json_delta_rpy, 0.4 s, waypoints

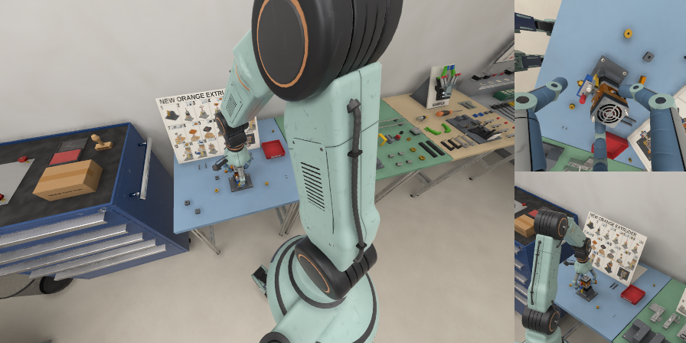R 383 -33 110, 1 0 -100, 92 -39 1, 74, tips 0 -60 146, 33 19 147, -32 19 146. Base. Camera 28 164 678, 45 -36 -82, -63 -77 0

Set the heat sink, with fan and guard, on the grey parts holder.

{"arm": {"position": {"x": 0.1, "y": -0.1, "z": 0.1}, "grip": 0.46, "thumb": {"thumb_x": 0.0, "thumb_y": -0.8, "thumb_z": 0.1}, "index": {"index_x": -6.9, "index_y": -3.8, "index_z": 0.4}, "middle": {"middle_x": 5.7, "middle_y": -3.6, "middle_z": 0.9}}, "base": {"forward": -0.1, "left": 0.1, "turn_left": 0.0}}
